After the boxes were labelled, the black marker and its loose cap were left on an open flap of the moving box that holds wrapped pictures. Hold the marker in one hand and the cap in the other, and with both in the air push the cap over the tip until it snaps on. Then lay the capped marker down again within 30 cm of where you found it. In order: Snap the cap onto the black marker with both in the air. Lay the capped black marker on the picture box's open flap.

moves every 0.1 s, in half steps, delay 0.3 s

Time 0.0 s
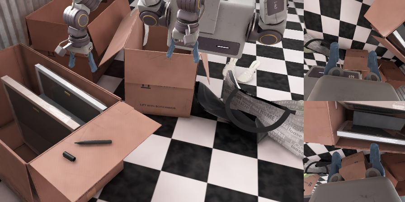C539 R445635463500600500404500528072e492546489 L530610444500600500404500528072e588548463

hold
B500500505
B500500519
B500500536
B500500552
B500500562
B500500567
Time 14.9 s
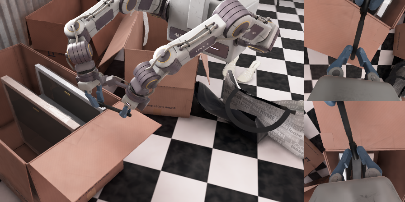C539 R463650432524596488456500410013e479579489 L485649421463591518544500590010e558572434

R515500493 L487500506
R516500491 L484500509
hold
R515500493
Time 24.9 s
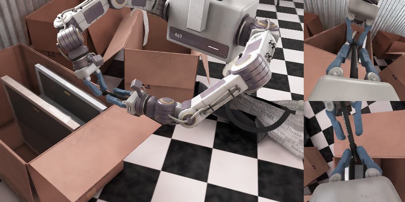C539 R467636430546586477456500410013e470580496 L474635426410506543543500590021e574601414

hold
hold
hold
R502498499500500500510
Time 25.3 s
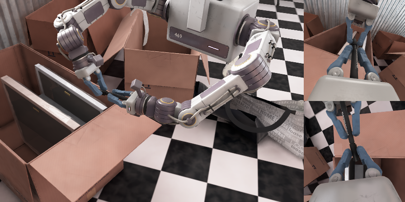C539 R467636430546586477456500410013e470580496 L474634426410506543543500590011e574601414

R502498499500500500506
hold
R502500499
hold
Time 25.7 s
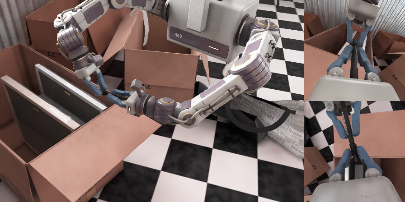C539 R467636430546586478456500410013e470580496 L474634426410506543543500590010e574601414

hold
R497502503
R490502506501500502500
R476506512502500506500
R462510520506498510500
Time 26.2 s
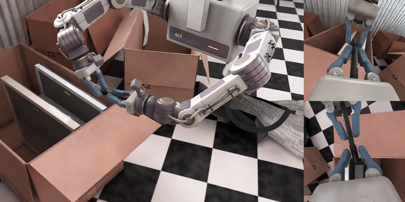C539 R467636430546586477456500410019e470580496 L474635427410506543543500590010e573601414

R456512522506498513500
R460510518506500510500
R474506512504500507500
R485504507
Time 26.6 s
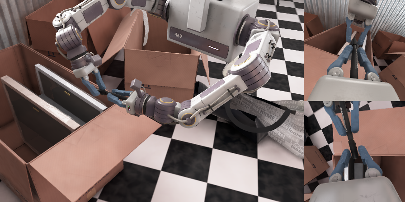C539 R464636431544587479457500410019e469580497 L474635427410506543543500590010e573601414

hold
hold
R500500500500500500492
hold
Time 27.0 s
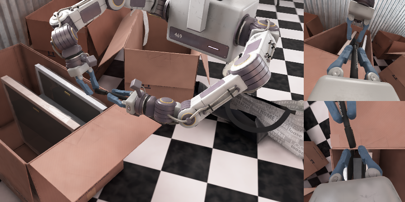C539 R459638434540590481457500410019e468581497 L474634427410506543543500590010e573601414

hold
hold
hold
hold
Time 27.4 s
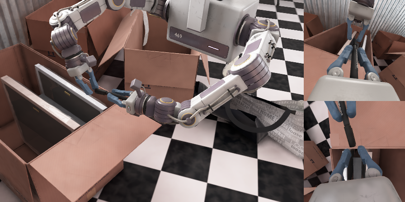C539 R458638434540590481457500410017e468581497 L474634427410506543543500590010e573601414

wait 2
R503498497
R506498498
R509498495
R509500495
R510498494
R512496495
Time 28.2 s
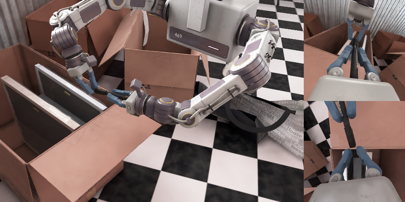C539 R459638434540590481457500410011e468581497 L474634427410506543543500590010e573601414

R513496494
R513498494
R513498494
hold
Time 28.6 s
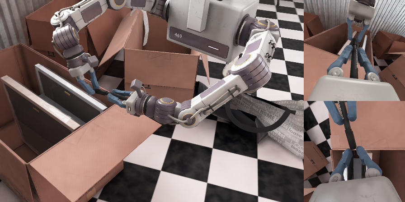C539 R460637433540590481457500410011e469580497 L474635426410506543543500590010e574601414

hold
hold
R506500498500500500497
hold
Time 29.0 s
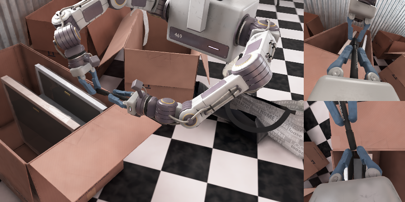C539 R461637433539590481457500410013e470579496 L475635426410506543543500590010e574601413

hold
hold
hold
hold
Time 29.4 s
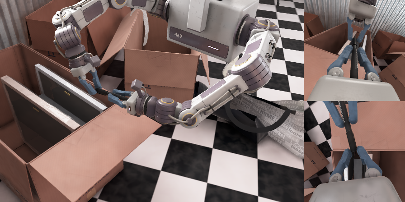C539 R462637433539590481456501410013e470579496 L474635426410506543543500590010e574601413

R500502500499498498505
R496502501
R493504504
R488504505
R487504506
R487502506
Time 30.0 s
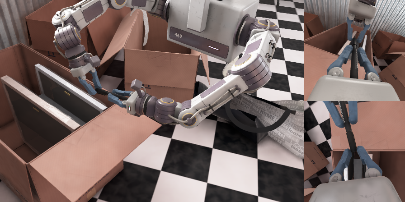C539 R461637433540590481457500410016e470579496 L474634427410506543543500590010e574601414

R491502505
hold
hold
R500500500498500501491
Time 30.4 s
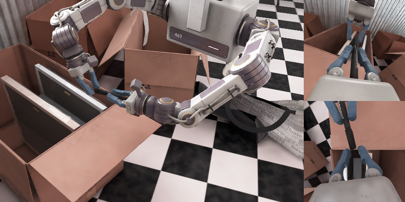C539 R459638434540590481457500410018e469581497 L474635427410506543543500590010e573601414

hold
hold
R500500500
hold
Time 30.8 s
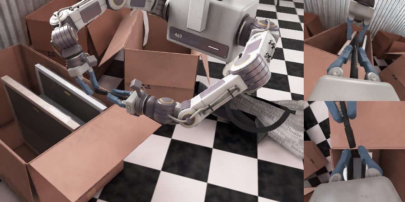C539 R459638434540590481457500410018e468581497 L474634427410506543543500590010e573601414

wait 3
R502500499
R506500498
R507500496
R509498495
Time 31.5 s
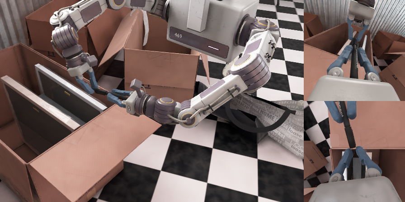C539 R459638434539590481457499410008e469580497 L474634427410506543543500590010e573601414

R513496494
R515496493
R515496493
hold
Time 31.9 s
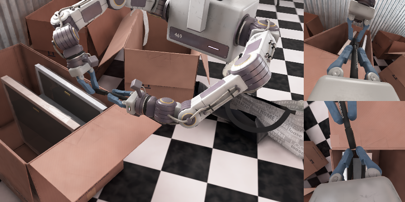C539 R460638434539590481457500410008e469580497 L474635427410506543543500590010e574601414

R510498494
hold
hold
R512500492499500498497
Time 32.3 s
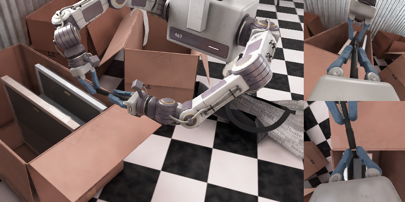C539 R461637433539590481457500410009e470579496 L475634426410506543543500590010e574601413

R515500493
R518498490
R519498492
R518500490
hold
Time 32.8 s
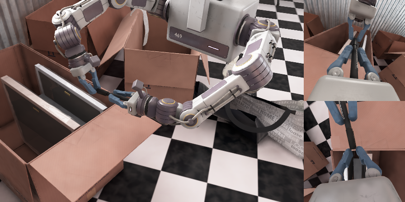C539 R461637433539590481456500410009e470579496 L475635426410506543543500590010e574601413

hold
hold
R507502496
R498502501
R490504506
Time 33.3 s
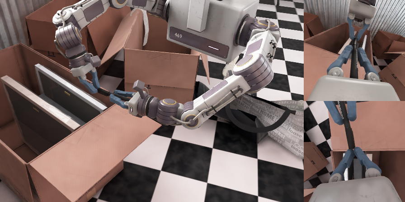C539 R462637432538590481456500410000e471578496 L476634425410506543543500590010e575601413

R484506509499498498503
R485506507
hold
hold
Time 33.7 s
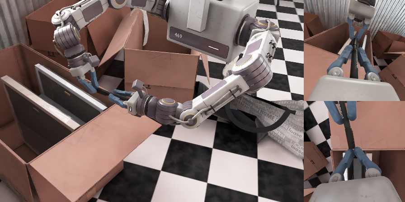C539 R460637433539590481456500410000e470579496 L475634426410506543543500590010e574601413

R502500499
R506498498
R507498496
R512498495
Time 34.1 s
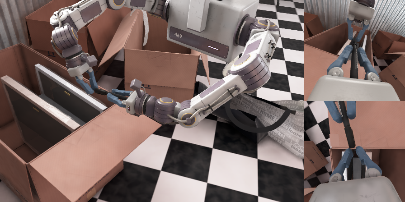C539 R459638434539590481457499410008e468580497 L474635427410506543543500590010e573601414

R513496494
R516496491
R518496490
R521498487
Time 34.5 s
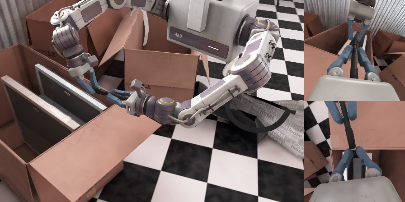C539 R460638434539590481457500410008e469580497 L474635426410506543543500590010e574601414

R522498489
hold
R518500490
hold
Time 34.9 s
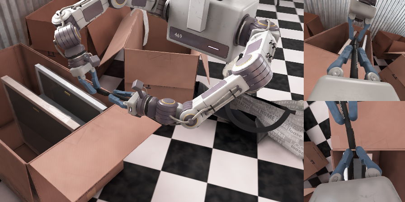C539 R461637433539590481457500410008e470579496 L475635426410506543543500590010e574601413

hold
R506502495
R499502498
R495502504
R492502507
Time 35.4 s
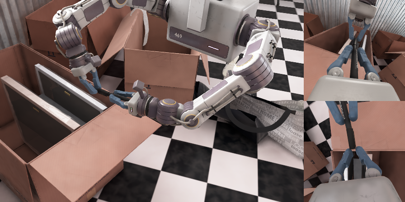C539 R462637433539590481457500410008e471578496 L476634425410506543543500590010e575601413

R498500507
hold
R506500500
R510500497
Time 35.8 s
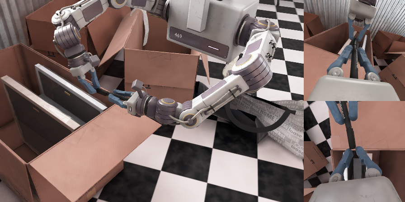C539 R461637433539590481457500410008e470579497 L475635426410506543543500590010e574601413

R512500492
R515500487
R518500484
R520500483
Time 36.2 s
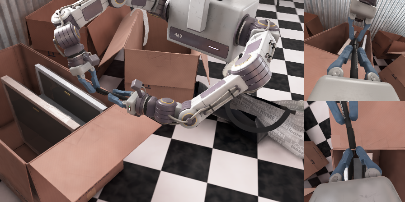C539 R460637434539590481457500410008e470578497 L474635426410506543543500590010e574601414

hold
R516500488
hold
hold
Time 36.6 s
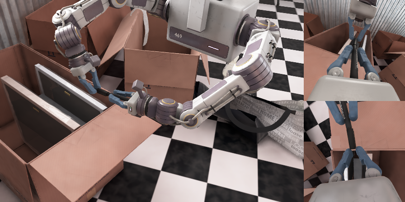C539 R461637433539590481456500410008e470578496 L475635426410506543543500590010e575601413

R518500490
R519500489
hold
hold
hold
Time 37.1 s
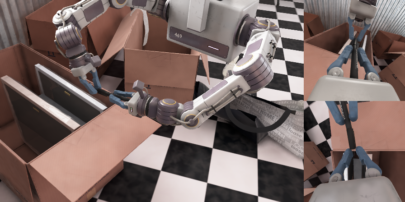C539 R462637433539590481457500410008e471579496 L476634425410506543543500590010e575600413

hold
R519502489
R524502488
R524500488499500498497
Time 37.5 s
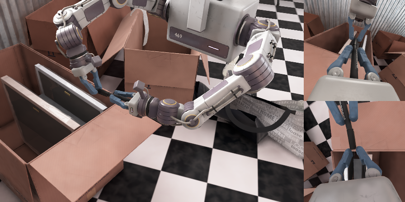C539 R462637432538590481457500410010e471578496 L476634425410506543543500590010e575600413

hold
hold
hold
R506502498499498498504
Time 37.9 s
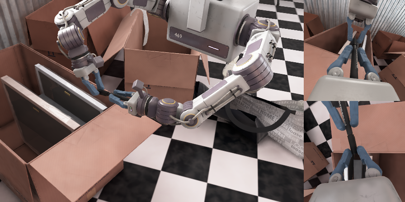C539 R464637431539590481457500410014e472578495 L475635426410506543543500590010e574601413

hold
hold
hold
R500500500
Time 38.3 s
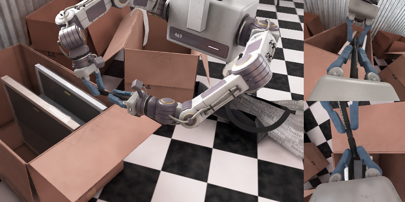C539 R465637431538590481456500410013e472578495 L475635426410506543543500590010e574601413

R496500501500500497510
R494502502500500497505
R491502505
R488502508500500500500
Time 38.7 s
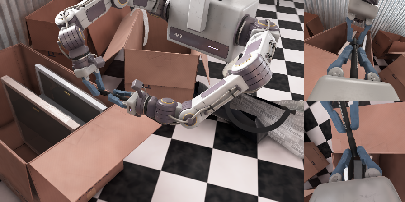C539 R464637431539590481457500410013e472578495 L475635426410506543543500590010e574601413

R481502508
R474504512
R471504515
R478504511
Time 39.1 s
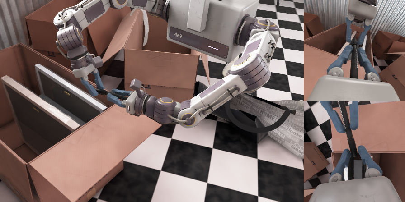C539 R463637432540590481457500410018e471579496 L474635427410506543543500590010e573601414

hold
hold
R500500500500500500490
hold
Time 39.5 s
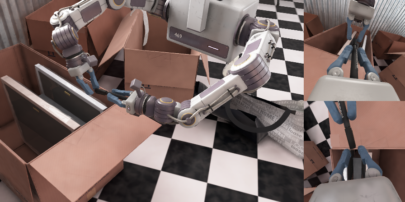C539 R459638434540590481457500410018e469580497 L474634427410506543543500590010e573601414

hold
hold
hold
hold
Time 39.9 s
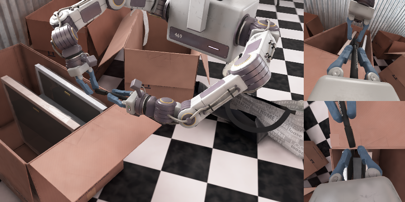C539 R459638434540590481457500410013e468580497 L474634427410506543543500590010e573601414

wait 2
R502500499
R506500498
R507500496
R507498496
R510498494
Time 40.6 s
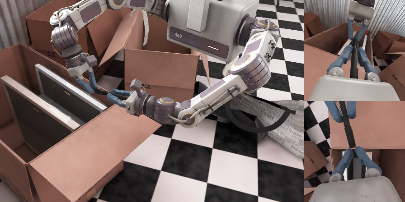C539 R459638434540590481457500410006e468580497 L474634427410506543543500590010e573601414

R513496491
R518496490
R521496487
R524498488
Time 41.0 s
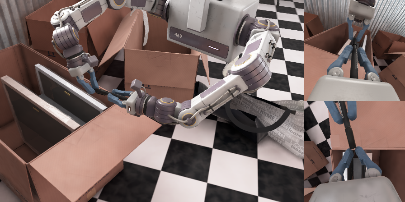C539 R460637433539590481457500410006e469580497 L474635426410506543543500590010e574601414

R524498488
R522500489
R519500489
hold
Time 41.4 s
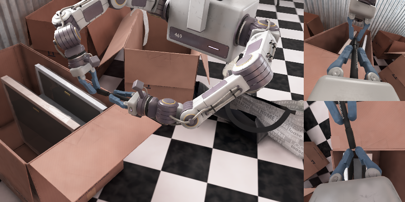C539 R461637433539590482456500410006e470579496 L475635425410506543543500590010e575601413

hold
hold
R519500489
R521500487
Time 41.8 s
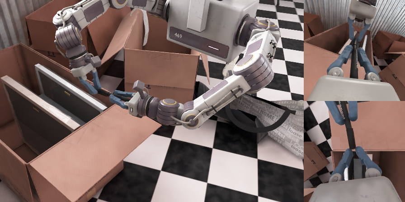C539 R462637432539590482456501410007e470579496 L476634425410506543543500590010e575600413

R522500486
hold
hold
hold
R521498487
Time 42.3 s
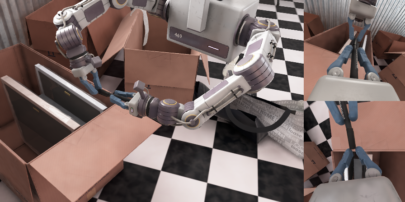C539 R462637432538591482456501410007e471579496 L476634425410506543543500590010e575600413

R524498485
hold
hold
hold
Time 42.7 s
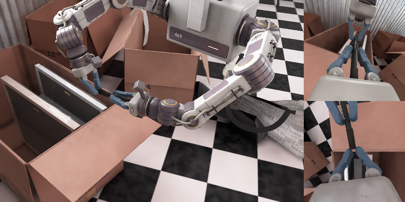C539 R463637432538591482457501410007e471579496 L476634425410506543543500590010e575600413

hold
R509502495
R497502500497500497518
R484504506
R477502510497500497500
R481502508
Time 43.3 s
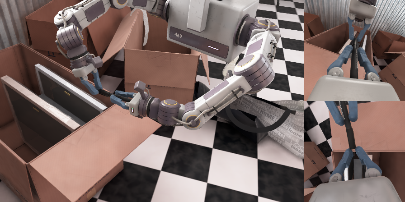C539 R463637432538591482457501410007e471579495 L477634425410506543543500590010e576600413

R487502506
hold
hold
hold
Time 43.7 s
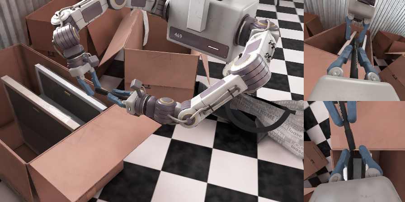C539 R460637433539590481457500410025e469580497 L474634427410506543543500590010e573601414

hold
hold
hold
hold
R512498495501500504500
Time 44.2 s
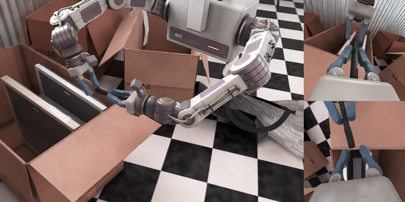C539 R459637433540590481457500410025e468581497 L474635427410506543543500590010e573601414

R522494492502500506500
R531492487504502507500
R534490487504502507500
R523494490
R515496495
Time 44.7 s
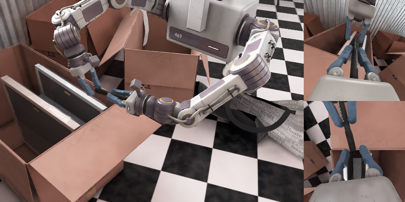C539 R461637433538591482457500410025e470579496 L474634427410506543543500590010e573601414

hold
R500500500500500500475
R500500500
hold
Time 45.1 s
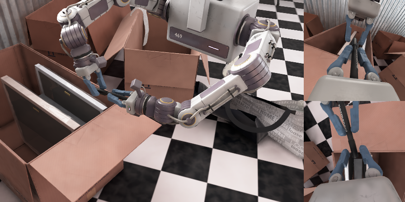C539 R465636431535592483456500410025e474576494 L474635427410506543543500590010e573601414

hold
hold
hold
hold
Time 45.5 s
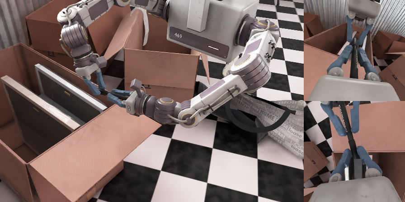C539 R465636431535592483456500410013e474576494 L474634427410506543543500590010e573601414

hold
hold
hold
hold
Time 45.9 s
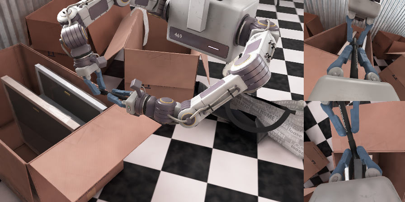C539 R465636431535592483456500410013e474576494 L474634427410506543543500590010e573601414

R498500501 L502500499e505504496
Le505504496
hold
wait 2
L503500497500500500517
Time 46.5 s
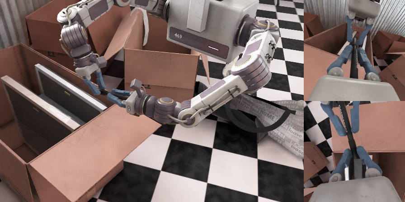C539 R465636431535592482456500410013e474576494 L474634427410506543543500590010e574601414

hold
hold
hold
hold
hold
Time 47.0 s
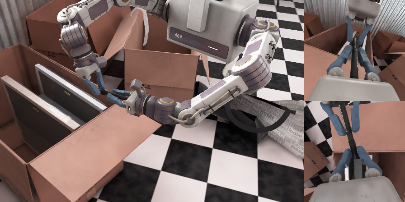C539 R465636431535592483456500410013e474576495 L474634427410506543543500590015e574601413

L502500499500500497540
L506500498498500494540
R500504500 L513498494494500487540
R500510500 L525494489489500478540
R500526500 L534490484485500471537
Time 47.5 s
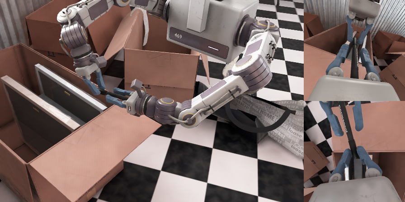C539 R465636431535592483456500410013e474576495 L474634426410506543543500590028e574601413

R502546499 L540488482483500465500
R504566499501500502500 L542488482482500460500
R507582499 L544486483482500460500
R513590497501498504500 L545484485482500460500
